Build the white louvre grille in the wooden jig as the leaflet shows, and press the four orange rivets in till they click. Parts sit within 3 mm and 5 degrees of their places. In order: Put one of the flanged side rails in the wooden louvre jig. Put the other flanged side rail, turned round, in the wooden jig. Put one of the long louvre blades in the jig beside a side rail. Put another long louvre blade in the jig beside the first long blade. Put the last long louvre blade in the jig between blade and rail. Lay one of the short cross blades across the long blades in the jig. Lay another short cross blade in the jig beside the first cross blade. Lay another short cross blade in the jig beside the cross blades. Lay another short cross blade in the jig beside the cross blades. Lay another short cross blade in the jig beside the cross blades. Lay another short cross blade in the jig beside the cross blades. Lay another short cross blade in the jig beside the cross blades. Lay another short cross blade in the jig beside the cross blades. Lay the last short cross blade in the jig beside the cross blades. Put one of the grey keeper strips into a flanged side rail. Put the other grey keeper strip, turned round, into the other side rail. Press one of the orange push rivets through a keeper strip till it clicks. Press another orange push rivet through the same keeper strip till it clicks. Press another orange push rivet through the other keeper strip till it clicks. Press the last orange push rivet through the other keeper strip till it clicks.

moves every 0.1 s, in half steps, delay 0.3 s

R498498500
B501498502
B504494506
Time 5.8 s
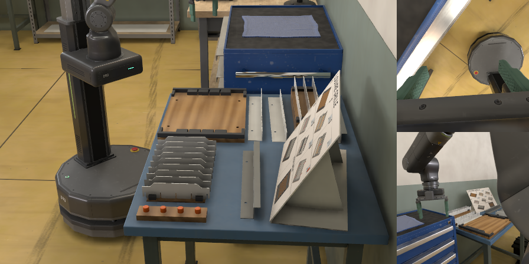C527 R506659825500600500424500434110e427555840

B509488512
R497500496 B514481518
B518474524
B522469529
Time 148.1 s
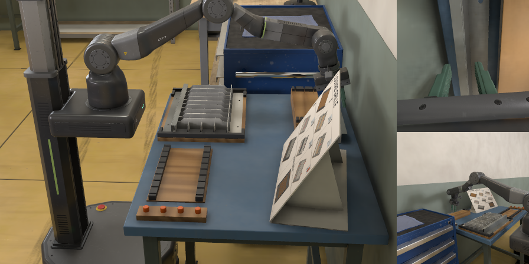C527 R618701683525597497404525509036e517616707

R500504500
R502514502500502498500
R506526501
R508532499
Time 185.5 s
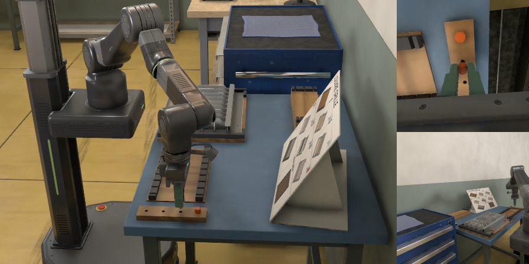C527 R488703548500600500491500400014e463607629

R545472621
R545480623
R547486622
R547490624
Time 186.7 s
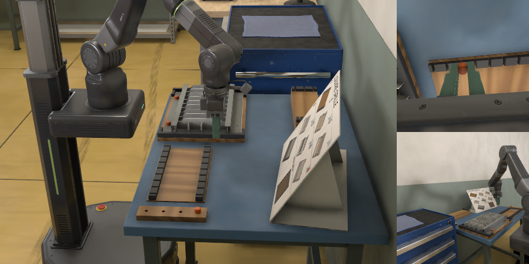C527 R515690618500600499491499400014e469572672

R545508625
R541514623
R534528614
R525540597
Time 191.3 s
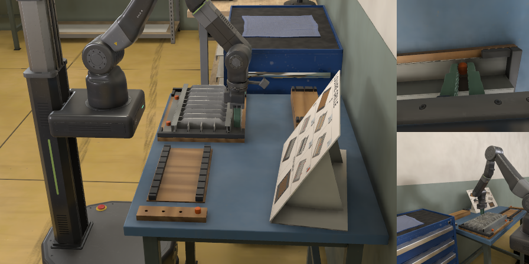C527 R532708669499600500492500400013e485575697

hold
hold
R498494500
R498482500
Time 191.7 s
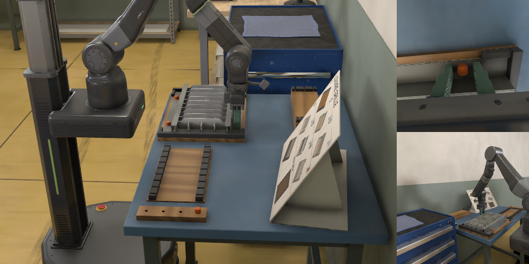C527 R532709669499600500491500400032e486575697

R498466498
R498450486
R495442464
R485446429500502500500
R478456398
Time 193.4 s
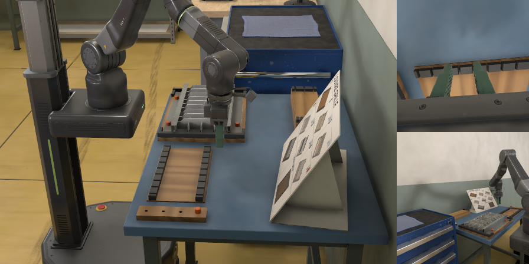C527 R515690601500600501491501400032e471579663

R461506378
R461512380
R465524390
R472534407
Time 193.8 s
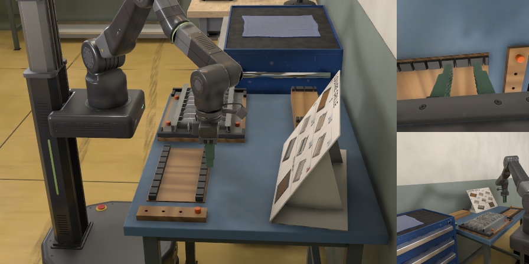C527 R507690574500600501491501400032e470590647

R481538442
R492536475
R497520496
hold
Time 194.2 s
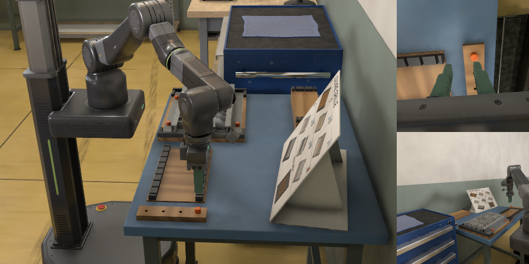C527 R500696550500600501491501400032e468608632

R498496502
hold
hold
hold
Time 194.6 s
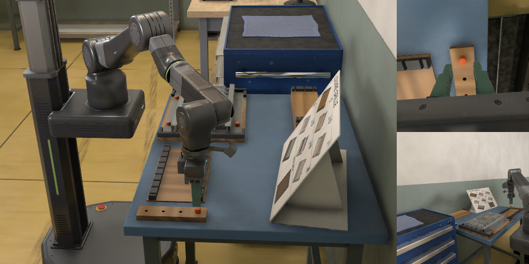C527 R500701547500600500491500400032e469613629

hold
R499496504
hold
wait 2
R498506502
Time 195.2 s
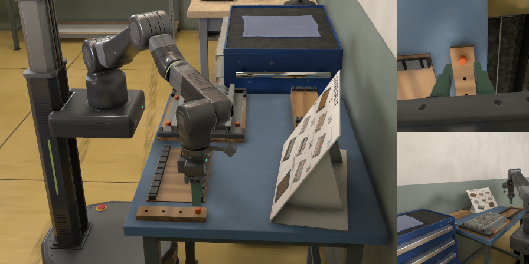C527 R500700547500600500491500400032e468613629

R498514502
R498526502
R498534502
R496532503
R498520502500500498468
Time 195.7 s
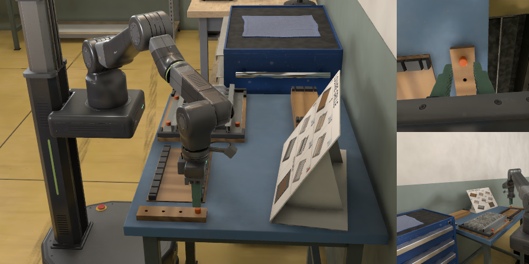C527 R500702547500600500491500400032e469613629

R498506502
hold
hold
hold
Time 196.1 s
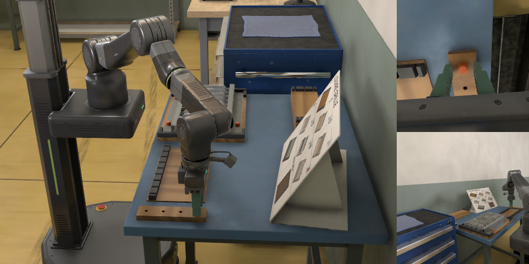C527 R500709547500600500491500400032e469616628

hold
R498496500
R498490500
R498480502
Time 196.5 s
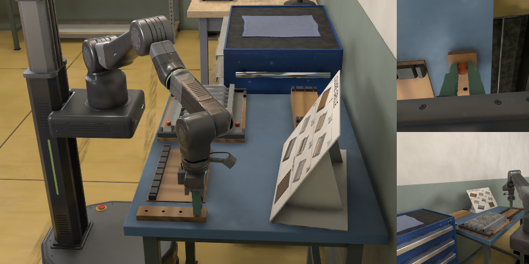C527 R499709547501600500491500400014e469616628

R498472502
R499466506
R503456520
R508446541
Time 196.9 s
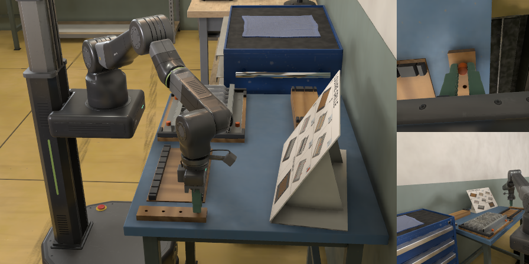C527 R499706547501600500491500400014e469615628

R515448575
R522462606
R527474621
R527482625
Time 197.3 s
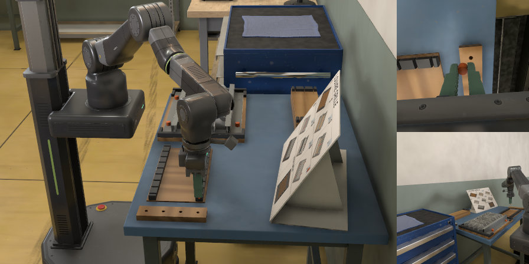C527 R501697552501600500491500400014e468607632

R527486625
R527488625
R527490625
R528492627
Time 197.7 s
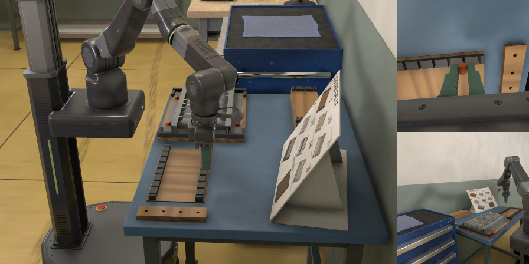C527 R507692578501600500491500400014e469589648

R528494627
R527494625
R527494625
R527496625
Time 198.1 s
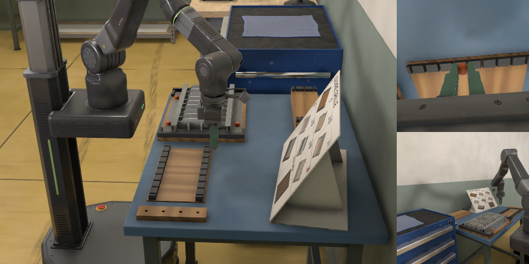C527 R512691605501600500491500400014e470577664

R527498625
R527498625
R527496625
R527496625
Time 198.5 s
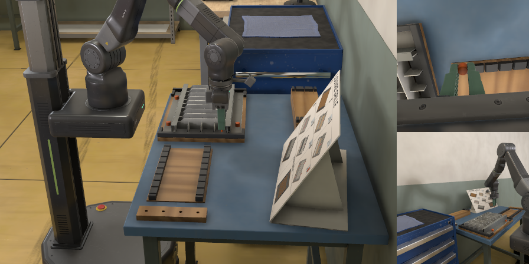C527 R518690632500600500491500400014e470570679

R527498625
R527500625
R529500625
R527502625
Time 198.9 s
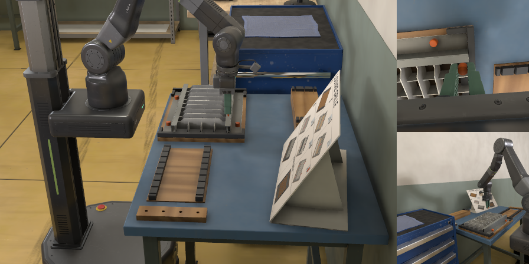C527 R524690659500600500491500400014e470565693

R527504625
R527506625
R525510624
R523516622
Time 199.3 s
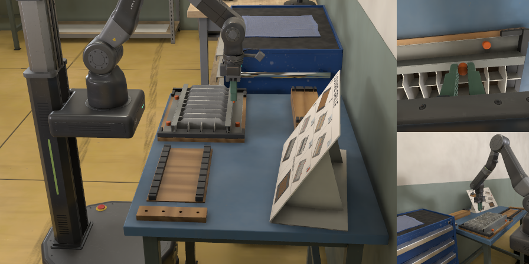C527 R530690686500600500491500400014e471564707

R518528615
R513538599
R508540564
R505534530500500500500
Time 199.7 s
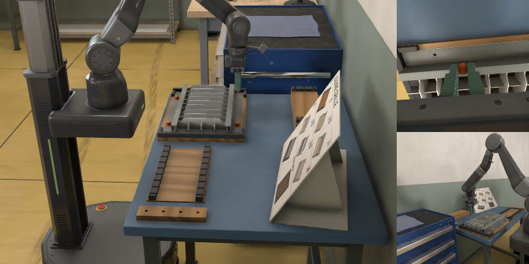C527 R535693712501600500491500400014e473565719

R501520508
hold
hold
hold
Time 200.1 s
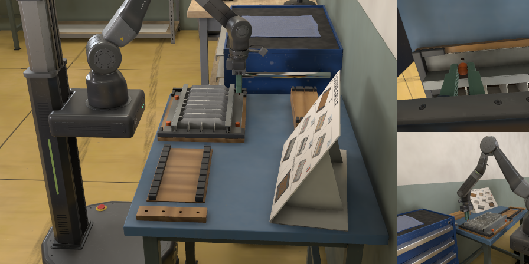C527 R537701725500600499491499400014e478570728

R498500498
hold
R498502498
R500506500
R500512500502500502500
R498516500
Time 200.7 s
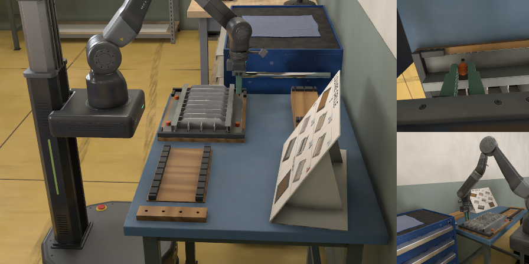C527 R537702724500600500491500400014e479570728

R498518498
R496516501
R498512500
hold
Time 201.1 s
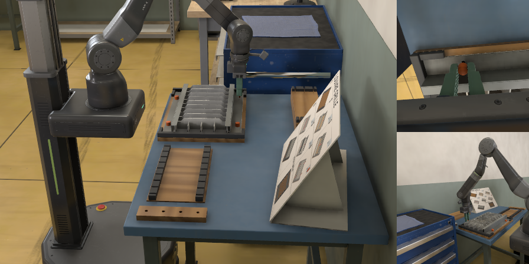C527 R537704724499600500491500400014e481572728

hold
hold
hold
hold
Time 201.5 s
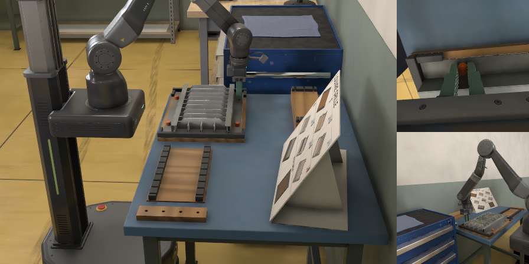C527 R537707725499600500491500400014e483573729

R497500496
hold
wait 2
R498508498
R498516498
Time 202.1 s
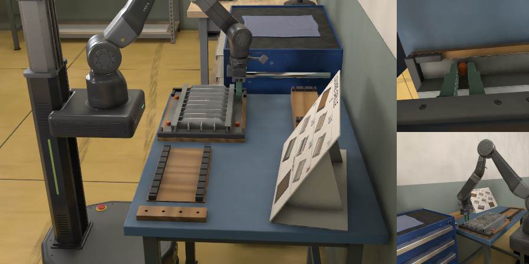C527 R537707724499600501491501400014e483573728

R498518498
R498518498
hold
R498516498
R498506498
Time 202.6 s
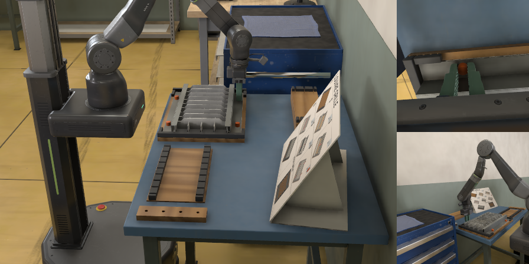C527 R537709724500600501491501400014e484574729

R498496498
R498494498
hold
R498494498
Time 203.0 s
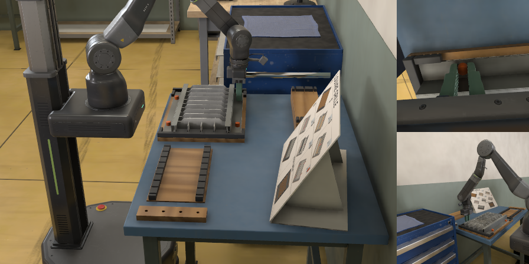C527 R537709724500600501491501400014e484574729

hold
hold
R498502498
R498506498500500502518
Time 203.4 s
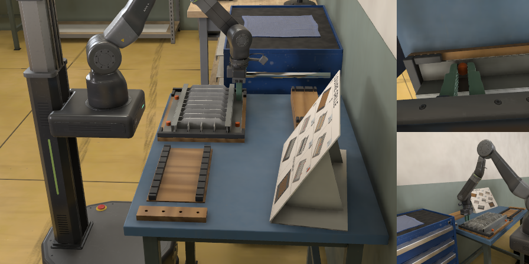C527 R537708724500600501491501400014e484574728

hold
R498502498500500500500
hold
R498498500
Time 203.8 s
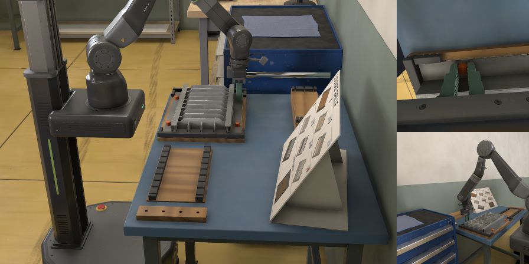C527 R537709724499600501491501400014e484574728

R498484500
R498466500
R496444501
R494428499
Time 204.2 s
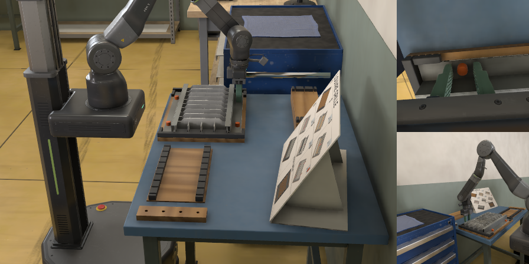C527 R537709724499600501491501400032e484574728

R484410500
R472400502500500500540
R462404504500500500540
R460420502500500502540
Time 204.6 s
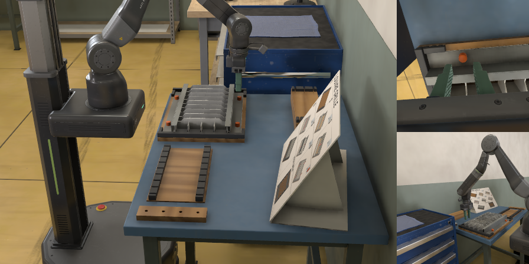C527 R536696724499600501491501400032e477568727

R470444503500500502540
R480466501500500500540
R488484500500500500540
R494494499500500500530
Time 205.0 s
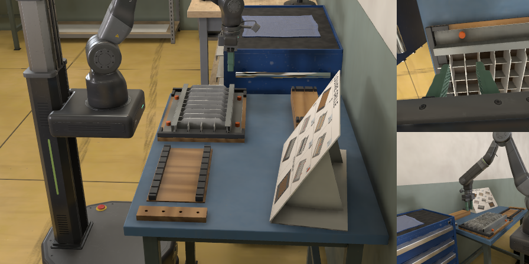C527 R528677725499600501491501400051e460559724

R498500500
hold
R500500500
hold
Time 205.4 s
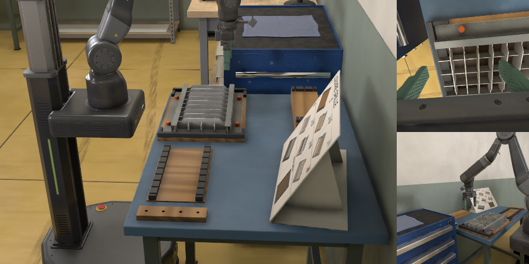C527 R526674725500600501491501400110e455557723

hold
hold
hold
hold
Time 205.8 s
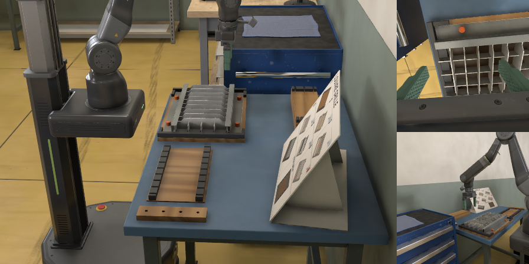C527 R527674725500600501491501400110e455557723

hold
hold
hold
hold
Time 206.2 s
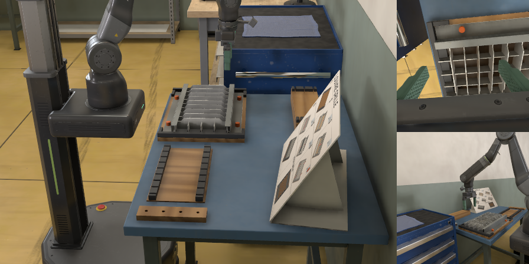C527 R527674725500600501491501400110e455557723

done
